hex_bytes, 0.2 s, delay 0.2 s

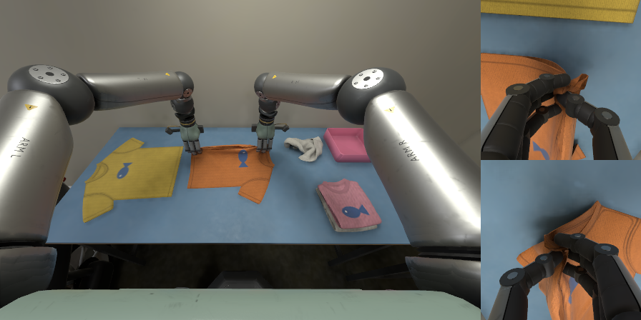R 104 527 537, 0 100 0, 4 0 -100, 2, tips 0 -6 142, 23 1 143, 0 14 147, -23 6 145. L -205 526 523, 0 100 0, -5 0 100, 1, tips 0 3 141, 23 2 142, 0 -15 148, -23 -4 144. Base. Head 0 49. Camera 601, 0 75 66, 100 0 0

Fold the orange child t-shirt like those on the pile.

8037E773C86680680EFFF8008008008007F47FF8008008008007EF8007FC81C73E7AD7FB7FCFFF80080080080080080080080080080080D7FB800800800800800
